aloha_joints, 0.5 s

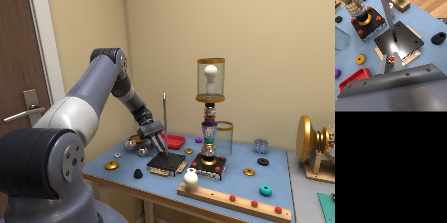R joints -20 72 51 -33 89 -39, 571 59 46, -23 -67 -70, -94 34 -1, 17. Torso joints 461. Base. Camera -122 -348 458, 84 45 -29, 46 -89 -4
[-0.355, 1.265, 0.895, -0.582, 1.558, -0.678, 0.15, 0.461, 0.000, 0.000, 0.000]

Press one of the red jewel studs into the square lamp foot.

[-0.353, 1.259, 0.905, -0.576, 1.545, -0.677, 0.00, 0.460, 0.000, 0.000, 0.000]
